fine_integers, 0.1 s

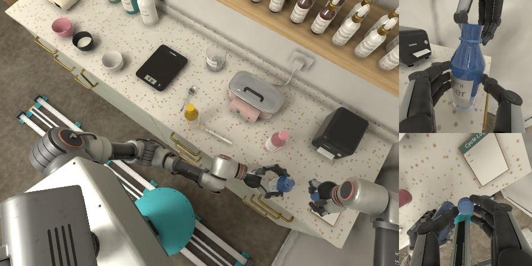R 609 -303 135, 0 0 -100, -26 -97 0, 24, tips 0 -20 144, 23 17 146, 0 21 147, -23 16 145. L 563 -206 81, 58 -79 -17, -81 -59 0, 52, tips 0 37 145, 23 -33 147, 0 -33 146, -23 -34 147. Base. Camera 297 -80 938, 17 25 -95, 79 -62 -2
60901,-30342,13494,-31126,4076,33,2392,0,-2046,14434,2303,1651,14627,0,2116,14709,-2303,1577,14530,56256,-20552,8119,18218,-9243,15279,5207,0,3662,14472,2303,-3257,14680,0,-3315,14627,-2303,-3366,14659,0,0,0

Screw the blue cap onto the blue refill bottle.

60912,-30244,16394,-31275,-2758,40,880,0,-1246,14234,2303,1251,14468,0,1109,14408,-2303,1520,14531,56261,-20566,8122,18223,-9243,15276,3754,0,890,13711,2303,-1683,14379,0,-1744,14326,-2303,-1795,14358,3,-6,0
